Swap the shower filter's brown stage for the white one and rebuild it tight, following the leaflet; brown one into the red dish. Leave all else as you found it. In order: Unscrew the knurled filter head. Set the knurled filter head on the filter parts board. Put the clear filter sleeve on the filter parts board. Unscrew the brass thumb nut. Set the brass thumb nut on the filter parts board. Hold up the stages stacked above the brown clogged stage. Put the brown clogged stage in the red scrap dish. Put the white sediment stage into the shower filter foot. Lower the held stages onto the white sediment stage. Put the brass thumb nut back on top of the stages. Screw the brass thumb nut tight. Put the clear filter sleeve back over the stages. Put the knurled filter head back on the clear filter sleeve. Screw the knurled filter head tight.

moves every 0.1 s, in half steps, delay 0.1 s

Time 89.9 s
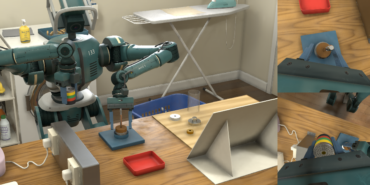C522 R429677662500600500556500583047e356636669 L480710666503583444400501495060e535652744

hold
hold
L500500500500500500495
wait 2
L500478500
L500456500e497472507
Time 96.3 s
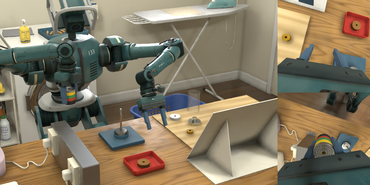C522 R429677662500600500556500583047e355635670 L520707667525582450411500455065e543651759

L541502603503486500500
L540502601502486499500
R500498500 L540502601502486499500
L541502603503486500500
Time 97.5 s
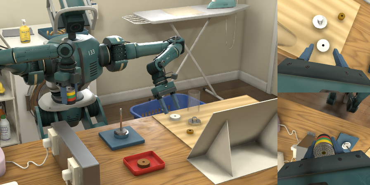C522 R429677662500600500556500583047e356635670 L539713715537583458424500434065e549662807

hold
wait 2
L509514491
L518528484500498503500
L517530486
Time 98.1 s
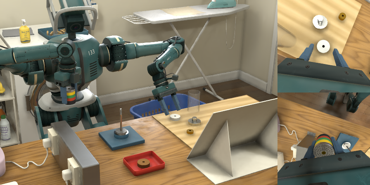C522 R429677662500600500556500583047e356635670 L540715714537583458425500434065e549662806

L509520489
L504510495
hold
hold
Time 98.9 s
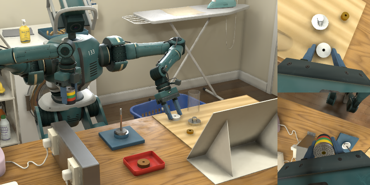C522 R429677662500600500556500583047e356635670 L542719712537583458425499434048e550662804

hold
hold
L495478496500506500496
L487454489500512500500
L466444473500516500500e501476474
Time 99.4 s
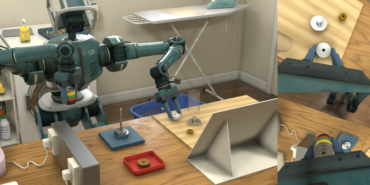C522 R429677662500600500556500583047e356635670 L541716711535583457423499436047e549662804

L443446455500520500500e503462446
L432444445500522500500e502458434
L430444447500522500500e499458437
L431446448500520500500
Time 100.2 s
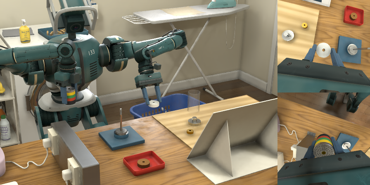C522 R429677662500600500556500583047e356635670 L514691690520583448407500463047e548646780

L429448445500522500500e472458436
L426458444498522501500e468462437
L422472442498522501500
L420490439498522501500
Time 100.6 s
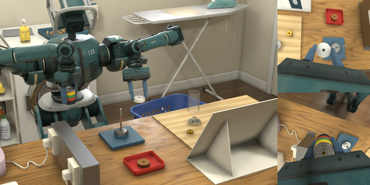C522 R429677662500600500556500583047e356635670 L497681678512583446402500479047e542638766

L425504443500520500500
L439510455500516500500
L455508468498512501500e477498465
L478504483498506501500
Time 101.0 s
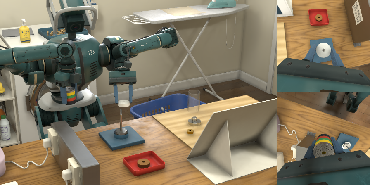C522 R429677662500600500556500583047e356635670 L482681667504583445400500492047e534636751

hold
hold
hold
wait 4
L498508501499502498500
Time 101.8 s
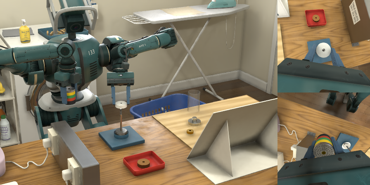C522 R429677662500600500556500583047e356635670 L480682666503583444400499494047e532636749

L497518502
L497522502
L498518501
L500510500
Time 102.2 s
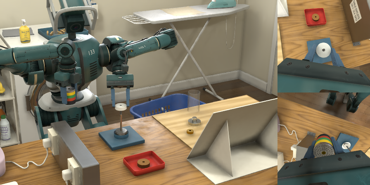C522 R429677662500600500556500583047e356635670 L480685666503583444400500495047e533637748

L500504500
hold
hold
L500520500
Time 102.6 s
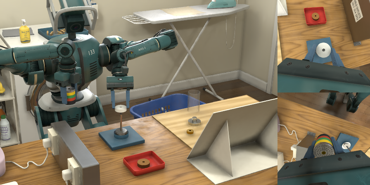C522 R429677662500600500556500583047e356635670 L480686666503583444400500495047e533638748

L500540500
L500550500
L498552501
L498552501e501518492
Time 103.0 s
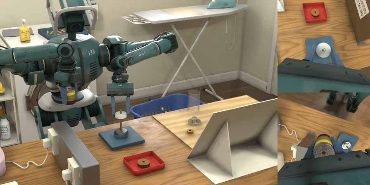C522 R429677662500600500556500583047e356635670 L480695666503583444400500495047e533641747

L501554502e501520492
L500550500e501520492
L498544501
L498534501
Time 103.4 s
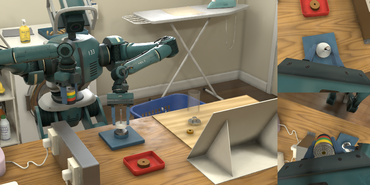C522 R429677662500600500556500583047e356635670 L480706666503583444400500495047e534646745

L501522502
L501510502
hold
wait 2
L500502500501500502518
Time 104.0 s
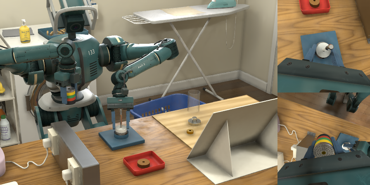C522 R429677662500600500556500583047e356635670 L480710666503582443400500495047e534648744

hold
L500500500500500500500
hold
hold
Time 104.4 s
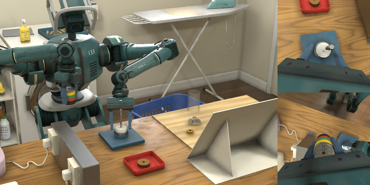C522 R429677662500600500556500583047e356635670 L480710666503583444400500495065e534648744

hold
L500478514
L500456527
L501442539
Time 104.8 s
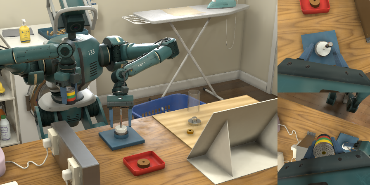C522 R429677662500600500556500583047e356635670 L480707668503583444400500495065e534647745

L505440541500498500482
L519454531504488502500
L536476519507478507500
L547496508509472509500
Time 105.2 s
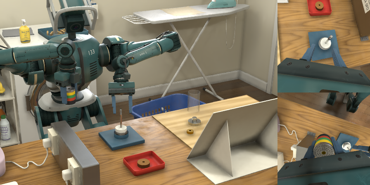C522 R429677662500600500556500583047e356635670 L483696675505584445401499489051e537642752

L553506502509468509500
L556512499509466509500e506502513
L556512499510466510500e506502513
L557510501509466509500e508506511
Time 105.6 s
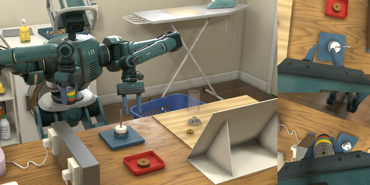C522 R429677662500600500556500583047e355635670 L494697676511587453407493465047e539642756

R503498500 L557512501509466509500e509510509
R521500502 L556512499507466510500e506506508
R545502505 L554510501507468510500
R571504506 L556510499509466509500
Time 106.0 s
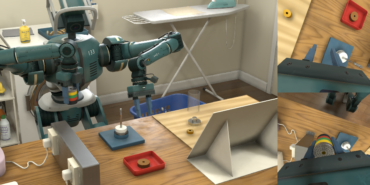C522 R432677662500600500556500583047e357635670 L507699676515591461419489442047e541644758

R587504509 L554512501510466510500
R593506510e588492503 L553510499509468509500
R596506510e590492510 L554510501509468509500
R596508510 L553510502509466509500
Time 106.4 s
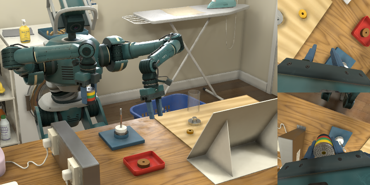C522 R451678664499600500556500583047e375634669 L519702676516595472438488423047e542645759

R593510510 L554512501509466509500
R593516510 L554512501507466510500
R587522509 L554510501507468510500
R566520507 L552508500509468509500
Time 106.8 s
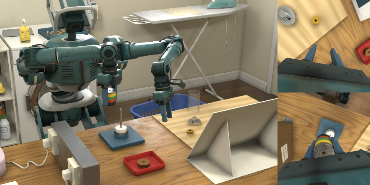C522 R471681667499600500556500583047e395635673 L531704676515597482461489409047e542648758

R545514505 L550508498509466509500
R523506501 L552510500509466509500e494506485
R507502500 L553510502509468509500e493504483
L552510500509468509500e491508477
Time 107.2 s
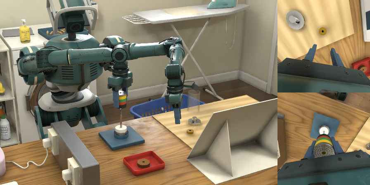C522 R480684667499600500556500583047e406638677 L543706676510599492486493401047e541650756

L550510498509466509500e489512474
L543516499507466510500e490516475
L533522501504468509500
L518526502500476507500
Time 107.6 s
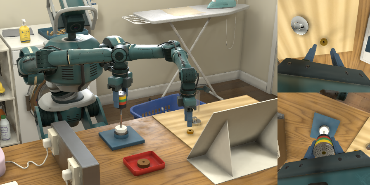C522 R480684667500600500556500583047e406638677 L553709676503600500511499401047e539652751

L506524498499484506500
L502514499500490503500
hold
hold
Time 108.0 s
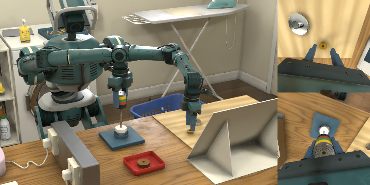C522 R480684667500600500556500583047e406638677 L554713676500600500522500403047e539655749

hold
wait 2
R501508502 L500518503
R501516502 L500536503
R500520500 L500536503
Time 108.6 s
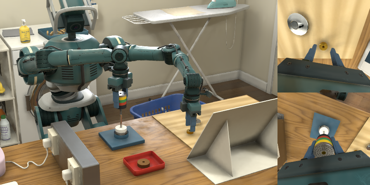C522 R480685668500600500556500583047e406638676 L554716676500600500522500403047e539656749

R500516500 L500522500
L500510500
hold
R500500500
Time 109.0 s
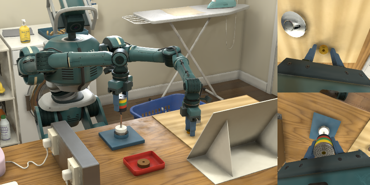C522 R480688668500600500556500583047e406640676 L554720676500600500522500403047e540659750

L498500501502500499474
hold
L500498500500500500500
hold
hold
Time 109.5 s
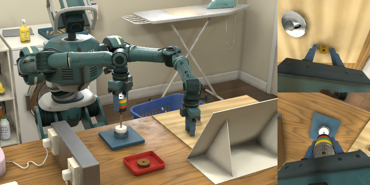C522 R480688668500600500556500583047e406640676 L554720676500600500522500403047e539658749

hold
hold
hold
hold
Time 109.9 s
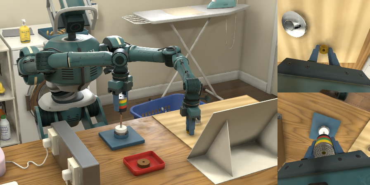C522 R480688668500600500556500583047e406640676 L554720676500600500522500403029e540658749

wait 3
R500516500 L500484500500490500500
R500534500 L498464501500480500500
R500544500 L493450505500472500500e499468506
R500546500 L484444512500466500500
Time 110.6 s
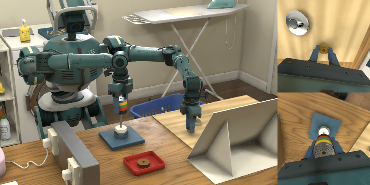C522 R480691668500600500556500583047e406641675 L554716676500600500530500404029e540657750

R498546501e495514493 L471448521500462500500
R500546500 L460456531500462500500
R500542500 L454460535500462500500
R500536500 L452462536500462500500
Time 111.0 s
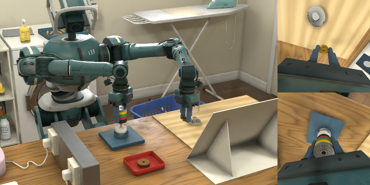C522 R480702667500600500556500583047e406645673 L548705681500600500554500416029e541650756

R500526500 L449464536500462500500
R498518501 L449462536501462502500
L452462536501464502500e502474528
R500504500 L454464535500464500500
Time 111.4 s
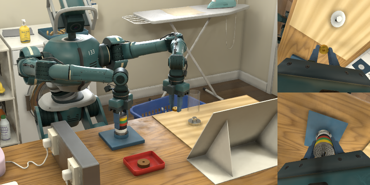C522 R480708668500600500556500583047e406648673 L537697689500600500576500435029e544645764

L461470528502470499500
L474480519501480502500
L487490509501490502500
L497496502
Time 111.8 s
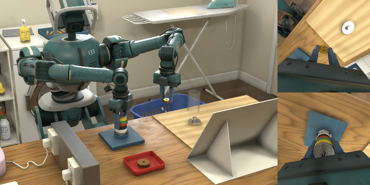C522 R480708668500600500556500583047e406648672 L529691695500600500588500453029e544641768

hold
hold
R500504500500500500519
hold
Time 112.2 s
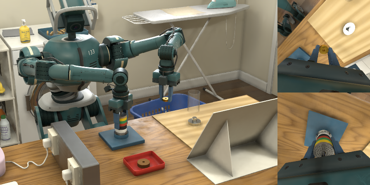C522 R480708668500600500556500583047e406648672 L528690696500600500589500454029e544641769

hold
hold
hold
hold
R500476500 L500500500500460500500
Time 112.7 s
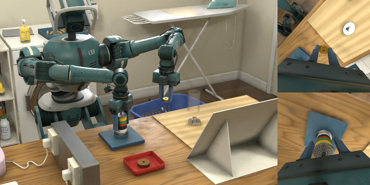C522 R480709668500600500556500583066e405649672 L528691695500600500589500454029e544641769

R500452500 L500500500499420498500e497490502
R500434500 L500500500499406498500
R500424500 L498498501500406500500
R500418500 L500500500500404500500e496488501
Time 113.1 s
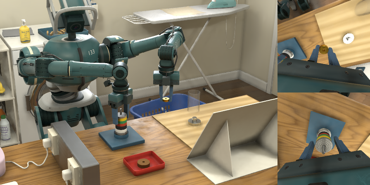C522 R480700668500600500556500583066e405645674 L528691695500600500600500500029e543640769

R496420501 L500500500499406498500
R477428499 L500498500499406498500
R453442496 L500500500500406500500e493484500
R427466493 L500500500500406500500
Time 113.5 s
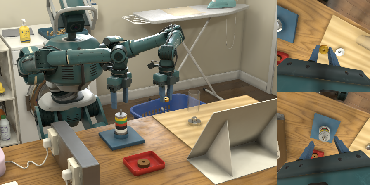C522 R478682668500600500556500583066e404637676 L529691696500600500575500566029e543638769

R408486494e407482473 L496496498500410497500
R403494495e401486477 L483494490500436500500
R403496495e402494483 L466488480500466500500
R402498493 L448482468500474500500
